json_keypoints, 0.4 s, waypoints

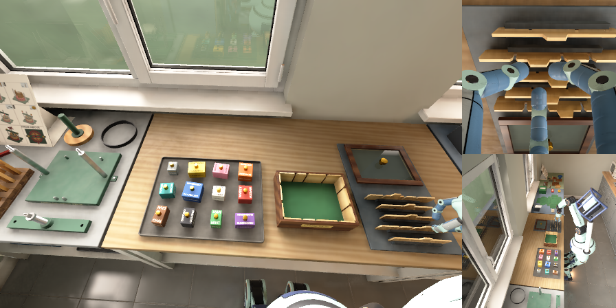R 254 -404 105, 0 0 -100, 50 87 0, 25, tips 0 -21 146, 18 10 146, -18 10 146. Base. Head 3 54. Camera 46 214 709, 58 3 -81, 5 -100 0
{"arm": {"points": [255.0, -403.6, 225.4, 243.1, -423.3, 105.5, 265.7, -384.0, 105.4], "thumb": [0.0, -21.1, 146.2], "index": [17.8, 9.9, 146.0], "middle": [-17.7, 10.2, 145.7]}, "base": [0.0, 0.0, 0.000], "head": [0.051, 0.948]}

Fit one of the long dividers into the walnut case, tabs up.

{"arm": {"points": [254.8, -404.1, 211.4, 242.9, -424.0, 91.4, 266.4, -383.3, 91.5], "thumb": [0.0, -21.8, 145.8], "index": [18.7, 9.9, 146.8], "middle": [-18.4, 10.6, 146.9]}}
